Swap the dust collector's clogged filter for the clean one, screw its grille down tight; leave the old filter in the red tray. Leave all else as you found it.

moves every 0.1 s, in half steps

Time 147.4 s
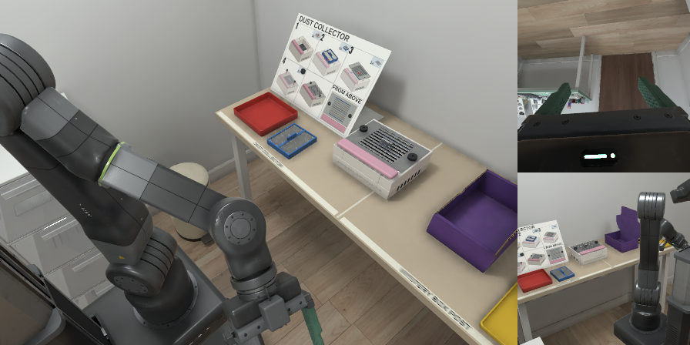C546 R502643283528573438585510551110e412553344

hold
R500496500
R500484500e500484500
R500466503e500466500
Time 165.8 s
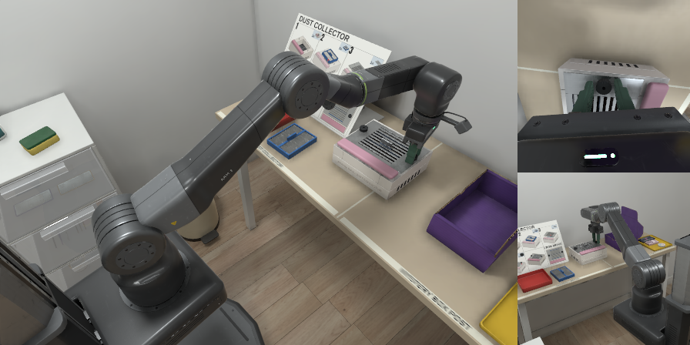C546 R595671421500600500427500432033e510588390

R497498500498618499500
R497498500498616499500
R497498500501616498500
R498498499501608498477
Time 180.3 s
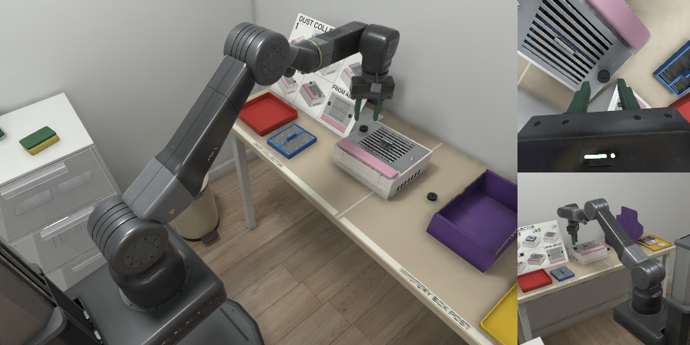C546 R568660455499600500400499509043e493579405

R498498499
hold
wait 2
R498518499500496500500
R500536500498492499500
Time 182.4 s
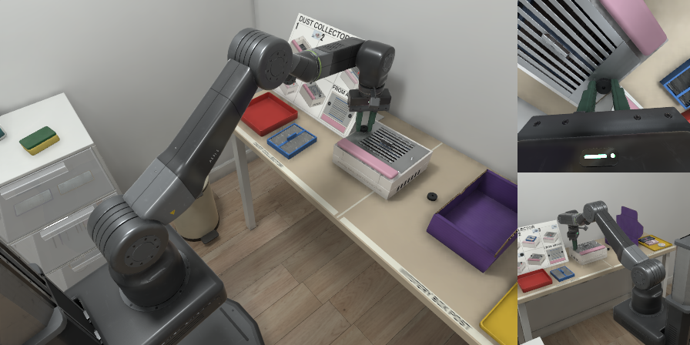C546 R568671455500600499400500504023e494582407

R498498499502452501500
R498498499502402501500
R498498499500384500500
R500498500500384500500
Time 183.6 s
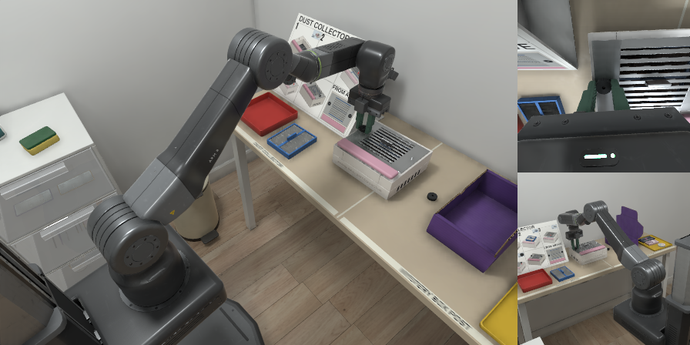C546 R568671454500600500574500433023e494582406

R500498500500384500500
R500498500500382500500
R500498500500382500500
R500498500500384500500
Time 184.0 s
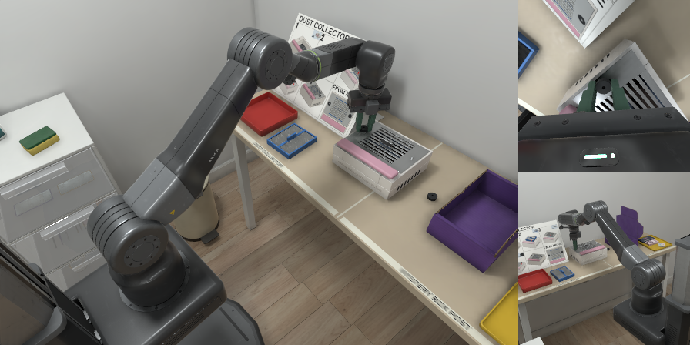C546 R568671454500600500599500514023e494582406

R499498502499384502500
R499498502499382502500
R499498502500382500500
R499498502500384500500
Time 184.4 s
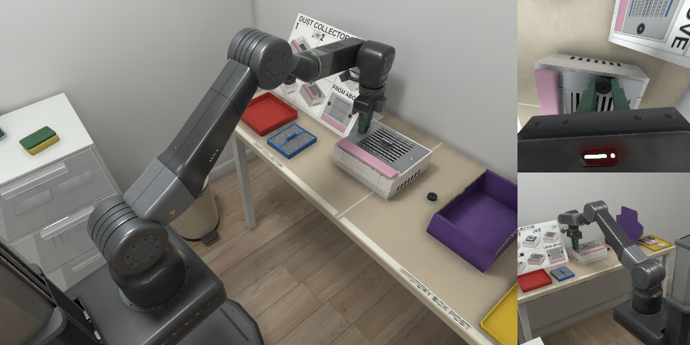C546 R568671454500600500552500585023e494582406

R499498502499384502500
R497498500499390502510
R498498499500432500500
R498498499500476500500
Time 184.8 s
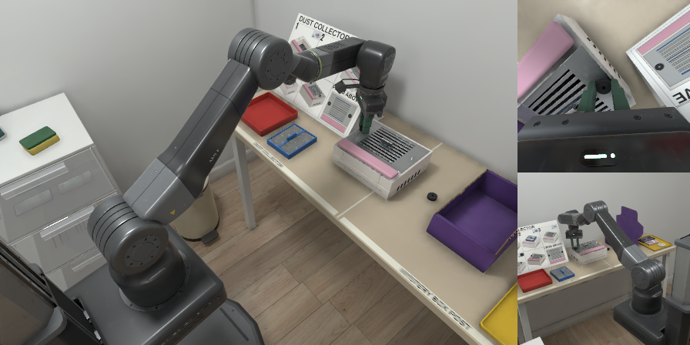C546 R568671455500600500492500600029e494582406

hold
R498498499500508500500
R498498499500550500500
R498498499500592500500
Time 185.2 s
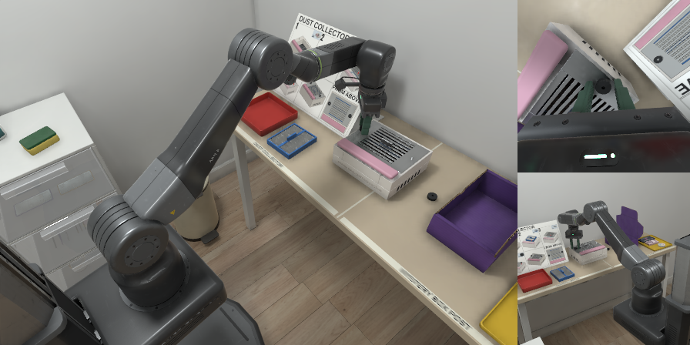C546 R568671455500600500517500599033e494582406

R498500499500612500500
R498500499500616500500
R498498499500618500500
R498498499498618499500
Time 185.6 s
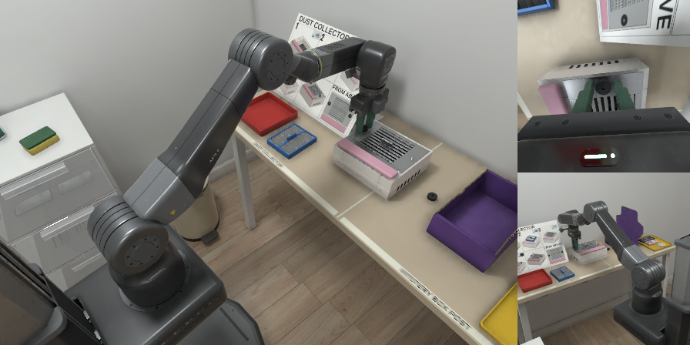C546 R568671455500600500586500550033e494582406

R498498499498616499500
R498498499501616498500
R498498499501618498500
R498498499500618500500
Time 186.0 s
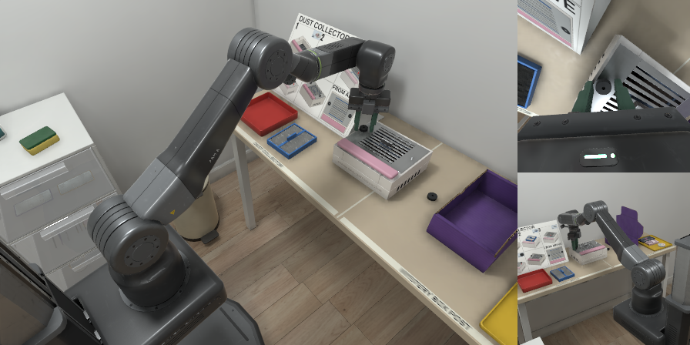C546 R568671455500600500594500465033e494582406

R498498499500616500500
R498498499500616500500
R498498499500616500500
R498498499500616500500
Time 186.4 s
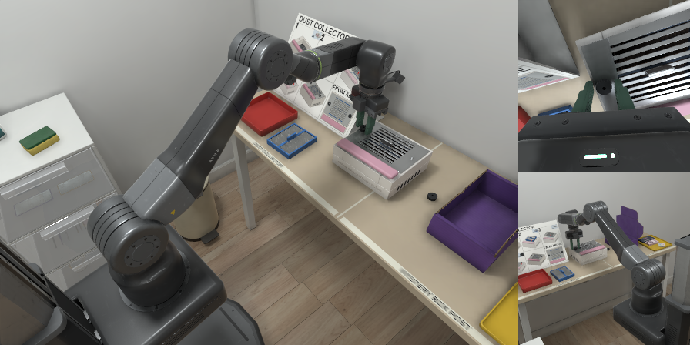C546 R568671455500600499534500406033e494582407

R498498499501618498500
R498498499501618498500
R498498499500616500500
R498498499500616500500
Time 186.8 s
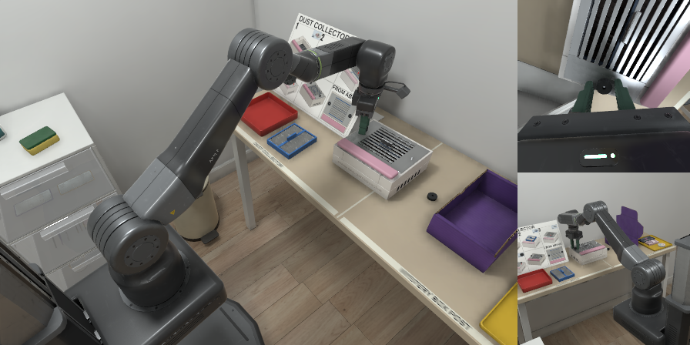C546 R568671455500600499449499414033e494582407

R498500499500616500500
R498498499501616498500
R500498497501618498500
R498498499500610500477
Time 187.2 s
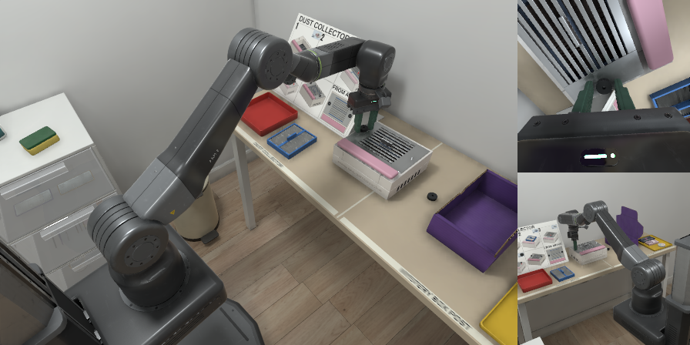C546 R568671455500600500401500484033e494582406

R498498499500568500500
R498498499500524500500
R498498499
hold
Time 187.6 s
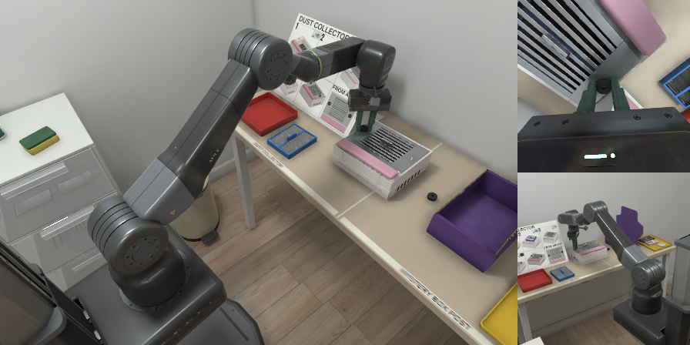C546 R568671455500600500400500504023e494582407

hold
R498500499500492500500
R498500499500452500500
R498500499500406500500
R498500499500386500500
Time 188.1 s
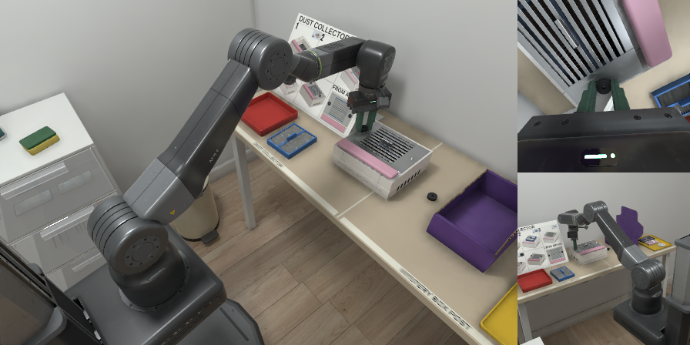C546 R568671455500600500405500469023e494582407

R500500500500384500500
R500500500500384500500
R500500500500384500500
R500500500500382500500
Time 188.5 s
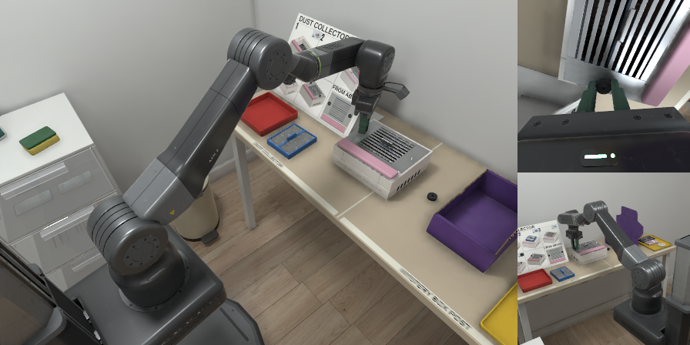C546 R568671455500600500463500407023e494582407

R500500500500382500500
R500500500499384502500
R500500500499384502500
R500500500500382500500
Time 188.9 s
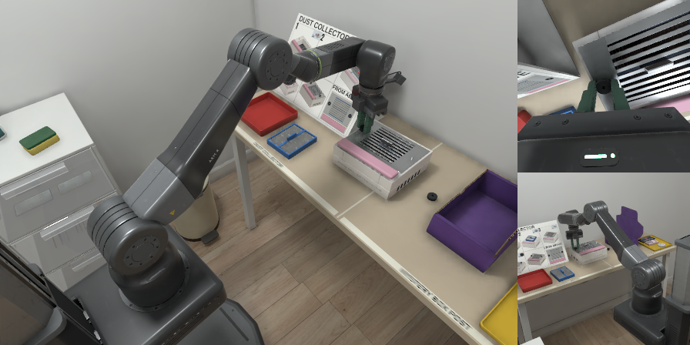C546 R568671455500600500548500412023e494582406

R500498500500382500500
R500500500500384500500
R500500500500384500500
R500500500500382500500
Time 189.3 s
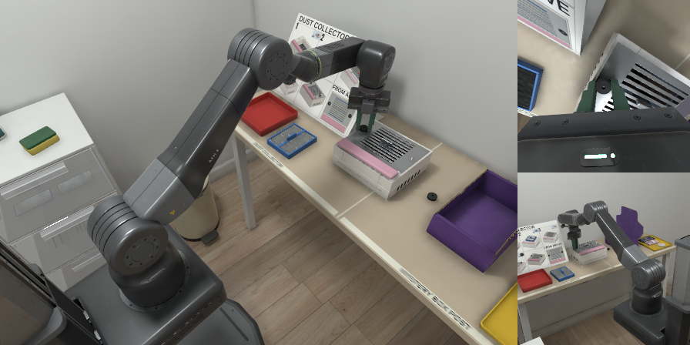C546 R568671454500600500598500481023e494582406

R500500500500382500500
R500500500500384500500
R499500502500384500500
R499500502500382500500
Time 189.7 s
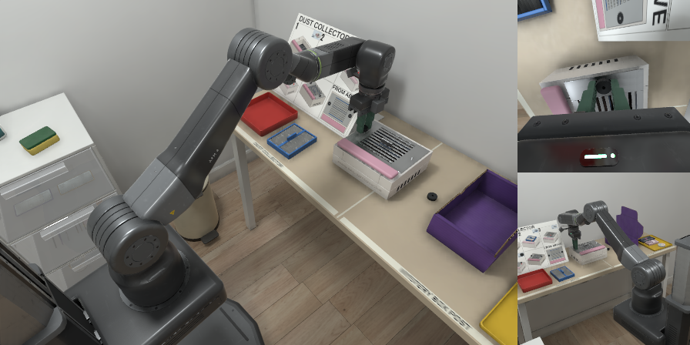C546 R568671454500600500577500563023e494582406

R499500502500382500500
R500500500499384502500
R498500499499392502510
R498500499500432500500
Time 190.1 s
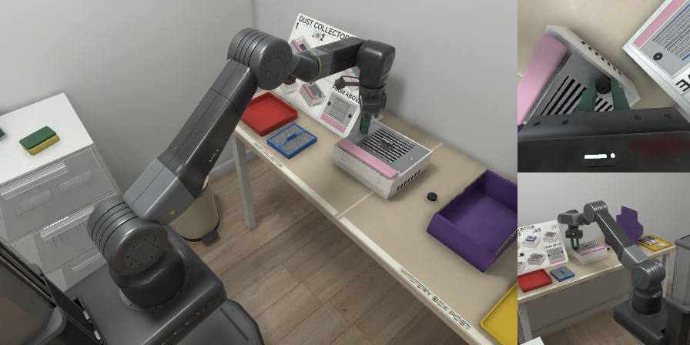C546 R568670455500600500503500600023e494582406

R498500499500476500500
hold
R498496499500500500500
R498496499
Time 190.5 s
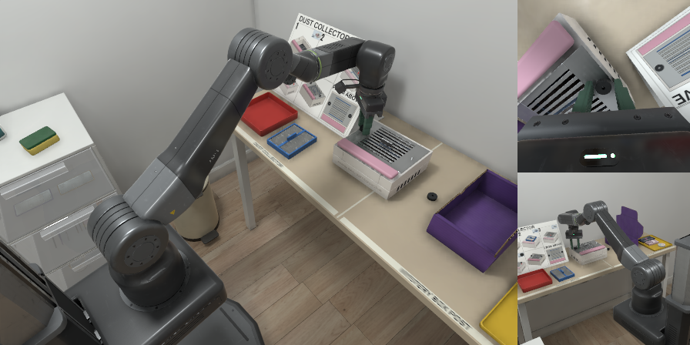C546 R568671455500600500492500600033e494582406

hold
hold
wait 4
R500498497500548500500
R500498497500598500500
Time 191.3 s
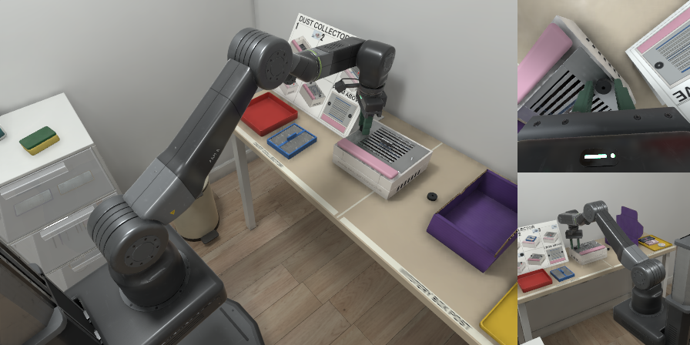C546 R568671455500600500506500600033e494582406

R498500499500616500500
R498500499500616500500
R498498499500616500500
R498498499501618498500
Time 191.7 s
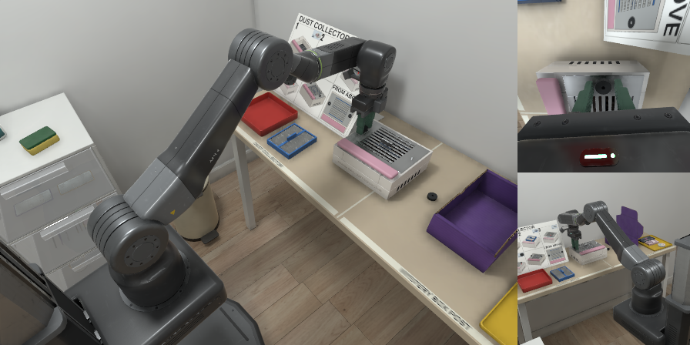C546 R568671454500600500580501560033e494582406

R498498499501618498500
R498498499500616500500
R498498499500616500500
R498498499500616500500
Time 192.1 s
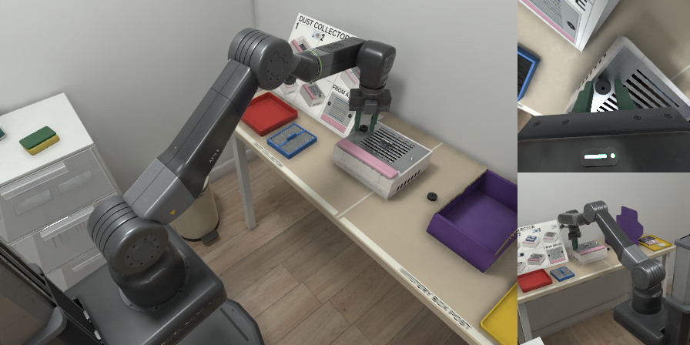C546 R568671455500600500597500476033e494582406

R498498499500616500500
R498498499500618500500
R498498499500618500500
R498498499500616500500
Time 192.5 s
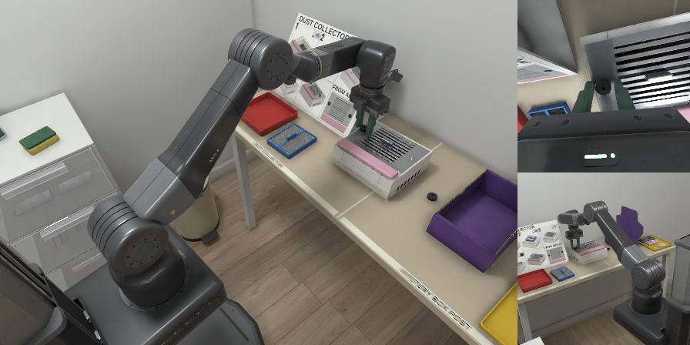C546 R568671455500600500543500410033e494582406

R498500499500616500500
R498500499501616498500
R498498499501618498500
R498496499500618500500
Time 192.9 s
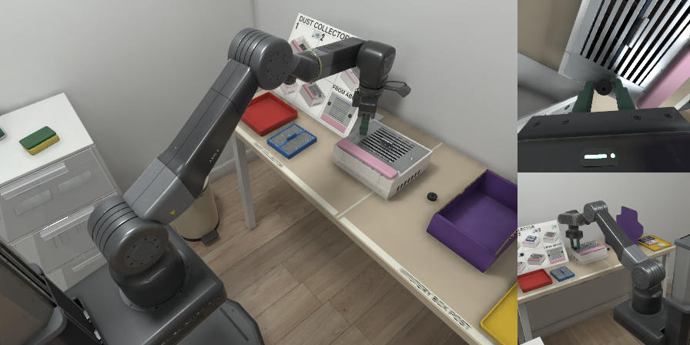C546 R568671455500600500458500409033e494582406

R498498499500616500500
R498500499500616500500
R498498499500616500500
R498498499501608498477
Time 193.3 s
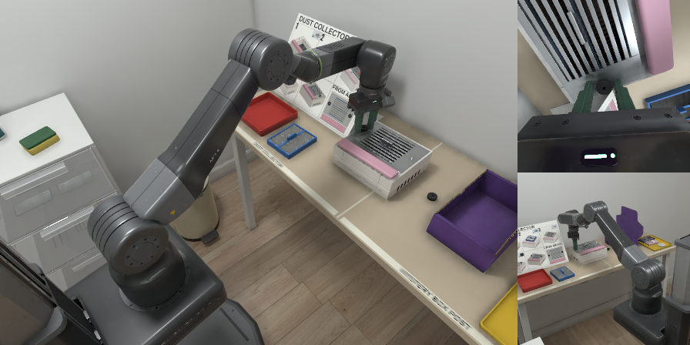C546 R568671455499600500404499474033e494582406

R498498499501568498500
R498498499500526500500
hold
R501498498500492500500
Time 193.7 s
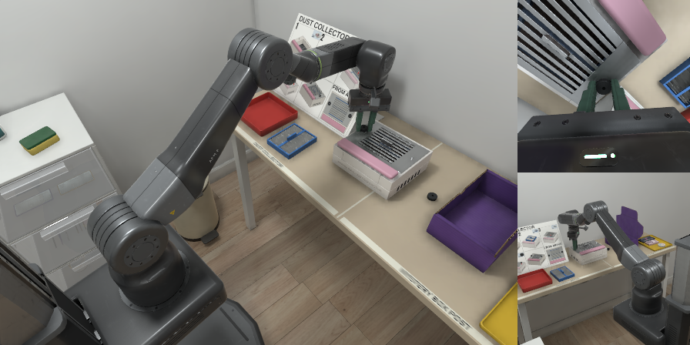C546 R568671455500600500400500505023e494582406

R501498498500450500500
R500498500500406500500
R500498500500386500500
R500498500500382500500
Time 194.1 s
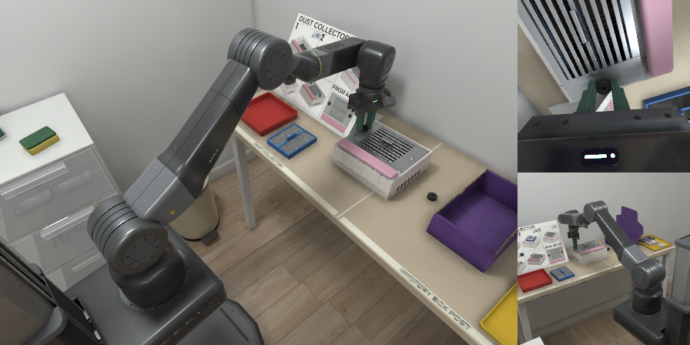C546 R568671455500600500413500450023e494582406

R501498498500380500500
R501498498500380500500
R501498498500380500500
R501498498500382500500
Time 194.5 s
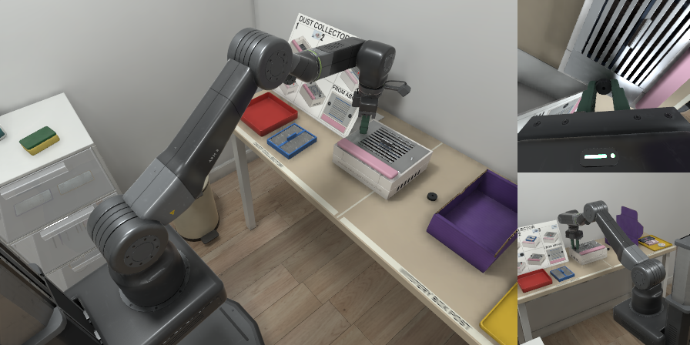C546 R568671455500600500484500401023e494582406

R501498498500382500500
R501498498500380500500
R501498498500380500500
R501498498500382500500
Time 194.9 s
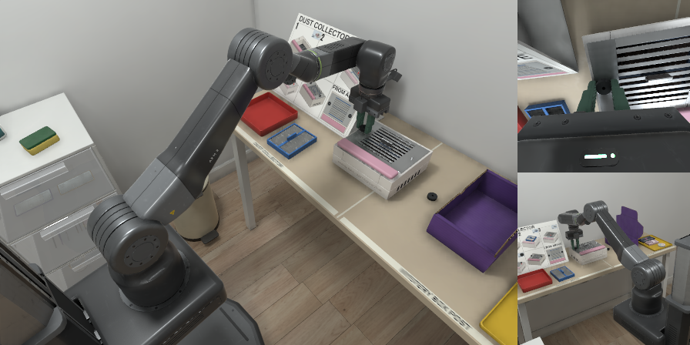C546 R568671455500600500565500424023e494582406

R501498498500382500500
R501498498500380500500
R501498498500380500500
R501498498500382500500
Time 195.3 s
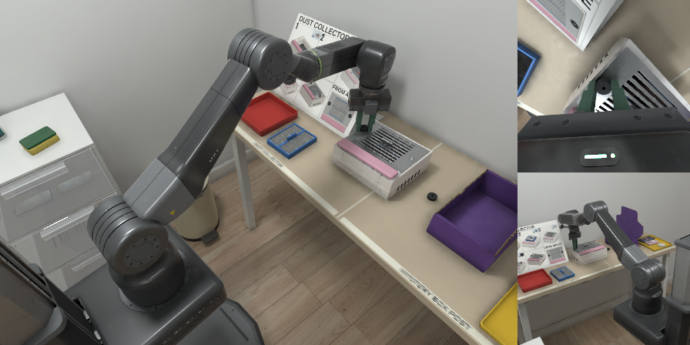C546 R568671455500600500600500502023e494582406

R501498498500382500500
R501498498500380500500
R501498498500380500500
R501498498500380500500
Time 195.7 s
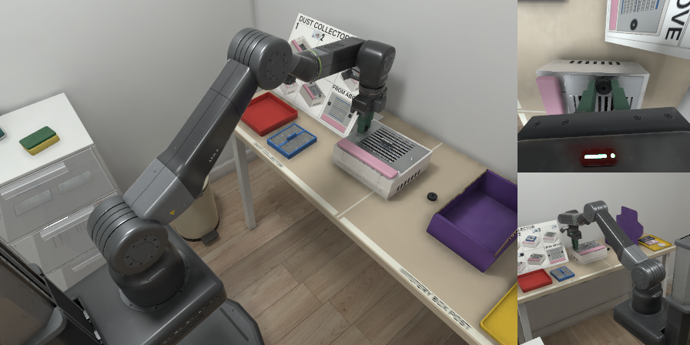C546 R568671455500600500562500578023e494582406

R501498498500382500500
R501498498500390500510
R501498498500430500500
R501498498500472500500
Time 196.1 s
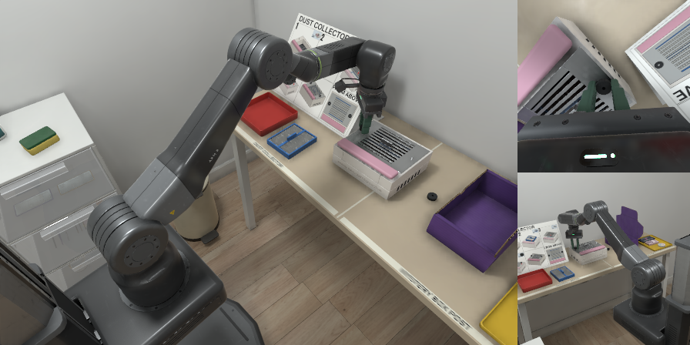C546 R568671455500600500495500600023e494582406

hold
R498498499500508500500
R497498498500550500500
R497498498500592500500
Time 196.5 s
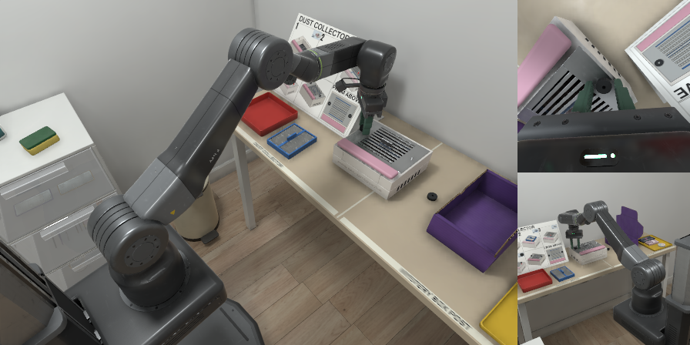C546 R568670455500600500499500600033e494582406

R498498499500612500500
R498498499500616500500
R498498499500616500500
R498498499500616500500
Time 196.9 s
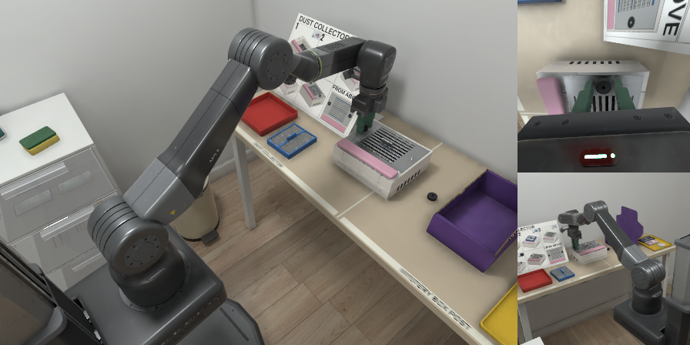C546 R568670454500600500580500560033e494582406

R498498499500618500500
R498498499500618500500
R498498499500616500500
R498498499500616500500
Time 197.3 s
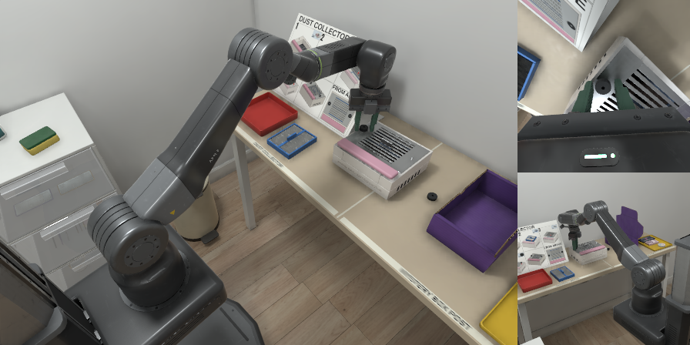C546 R568670454500600500597500476033e494582406

R498498499500616500500
R498498499500616500500
R498500499500618500500
R498500499500618500500
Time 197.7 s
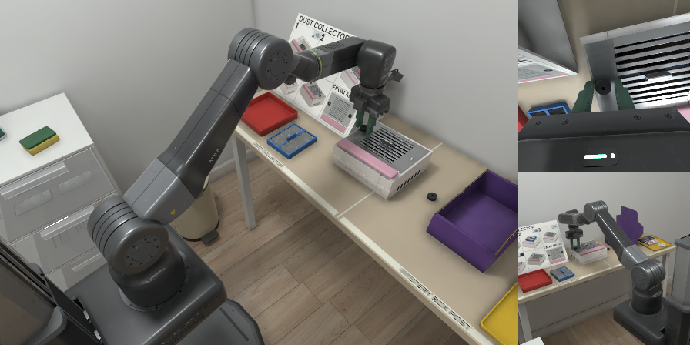C546 R568670454500600500544500410033e494582406

R498498499500616500500
R498498499500616500500
R498498499500616500500
R498498499500616500500
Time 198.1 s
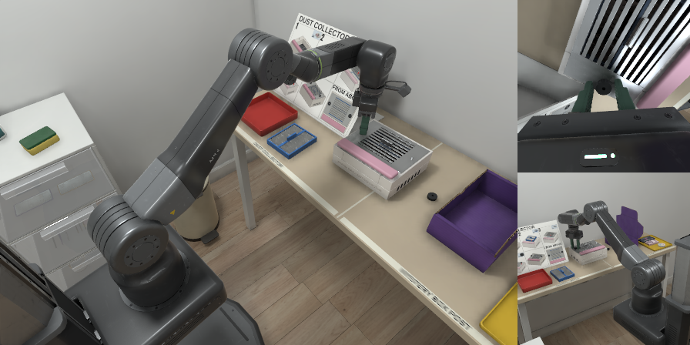C546 R568671455500600500459500409033e494582406

R498498499501618498500
R498498499501618498500
R498498499500616500500
R498498499500608500477
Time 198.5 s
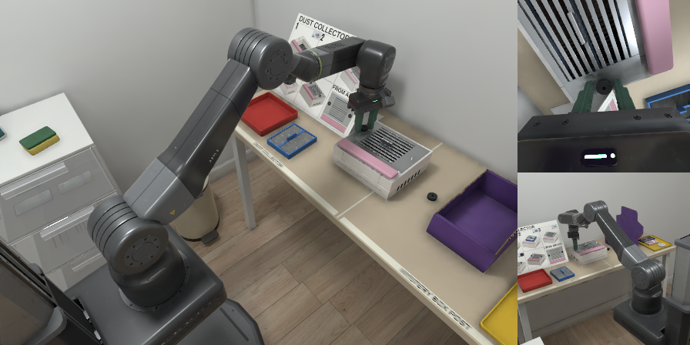C546 R568670455500600500404500474033e494582406

R498500499500568500500
R498498499500524500500
hold
hold
hold
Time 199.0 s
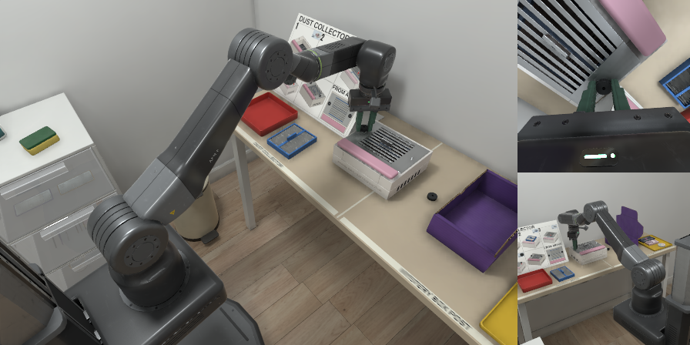C546 R568671455500600500400500504024e494582406

R500498500500452500500
R500498500500402500500
R500498500500384500500
R500498500500382500500
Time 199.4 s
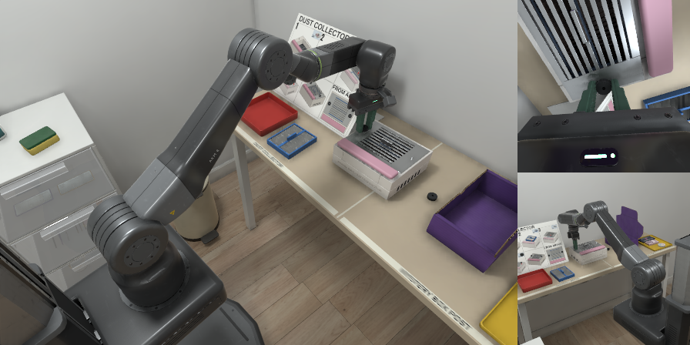C546 R568671455500600500413500450024e494582406

R500498500500382500500
R500498500500382500500
R501498498500380500500
R500498497500380500500
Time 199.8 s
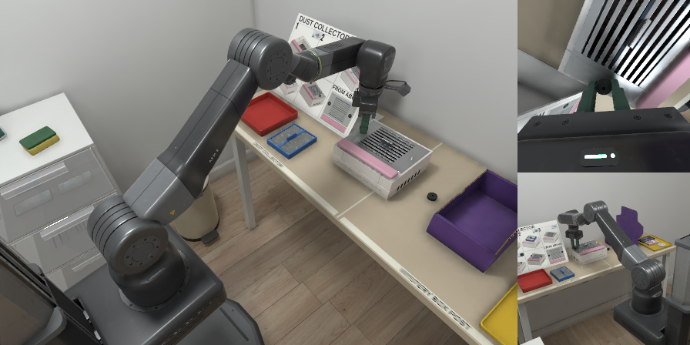C546 R568670455500600500484500401024e494582406

R500498497500382500500
R498498499500382500500
R498498499500382500500
R498498499499382502500
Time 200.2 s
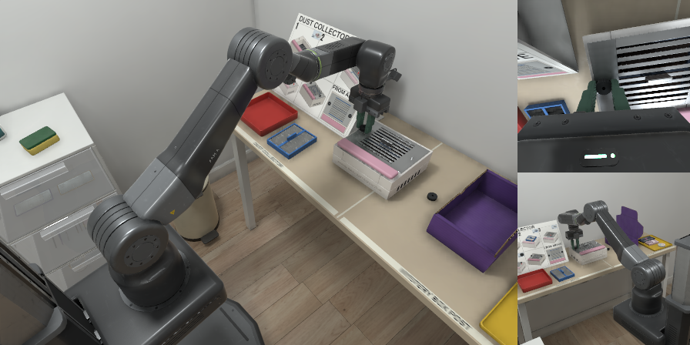C546 R568670455500600500566500425024e494582406

R500498497499384502500
R500498497500384500500
R501498498500382500500
R501498498500382500500
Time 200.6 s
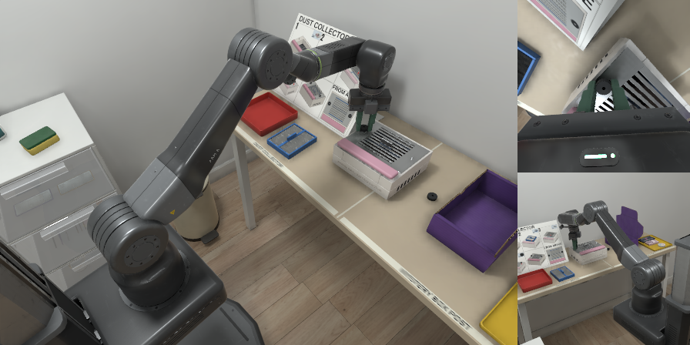C546 R568670455500600500600500503024e494582406

R501498498500384500500
R501498498500384500500
R501498498500384500500
R501498498500382500500
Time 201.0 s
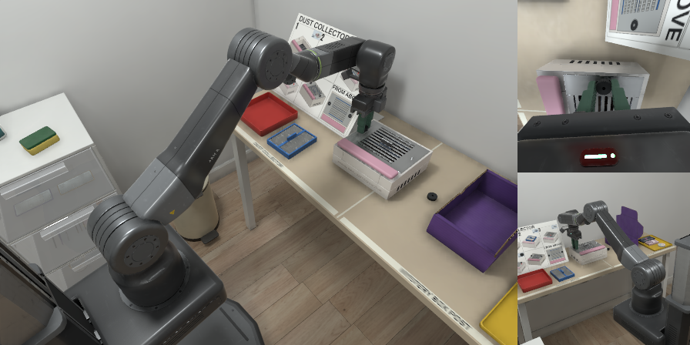C546 R568670455500600500562500579024e494582406

R501498498500382500500
R501498498500392500500
R498494499500432500500
R500492497500476500500
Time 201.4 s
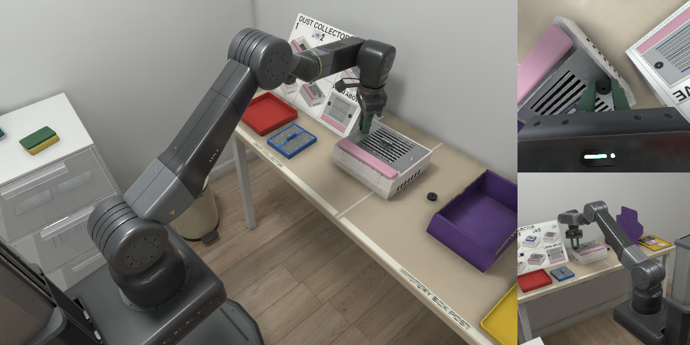C546 R568670455500600500493500600024e494582406

hold
R500496500
hold
hold
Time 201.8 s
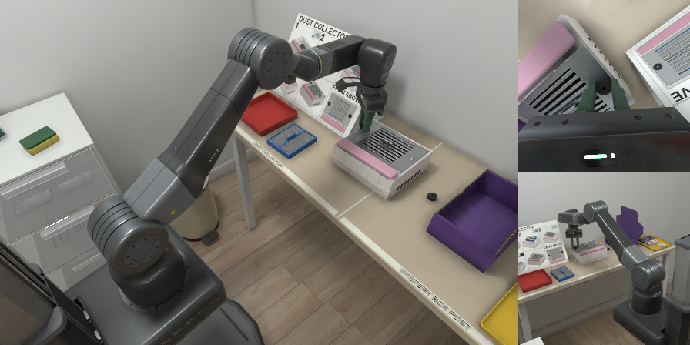C546 R568669455500600500492500600024e494582406

R500486497
R498472499
R491468496501502498500
R480476493500508500500
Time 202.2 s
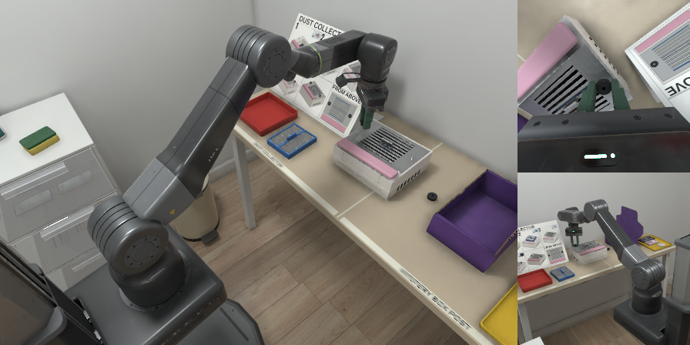C546 R567665454500600500493500600024e493579405

R463492486500524500500
R448504482500546500500
R436506479500570500500
R430502477500590500500
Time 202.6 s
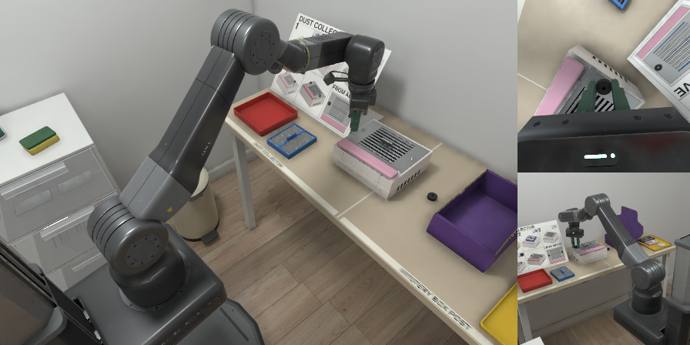C546 R557665451500600500526500597024e487570402

R429500476500600500500
R430500474499602502500
R430504477499602502500
R432508478500602500500
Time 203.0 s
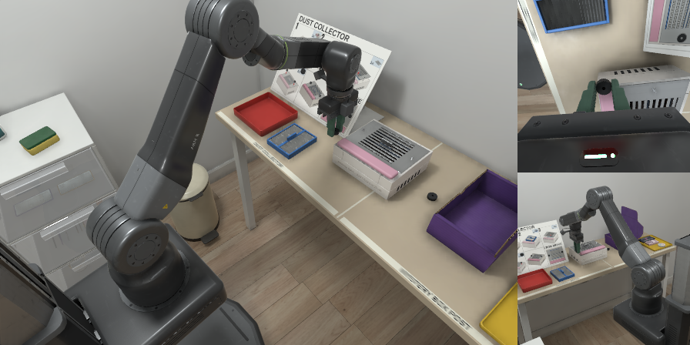C546 R542666446500600500585500552024e478560399

R435520477500602500500
R439532478500602500500
R454546482500604500500
R468558487500600500500
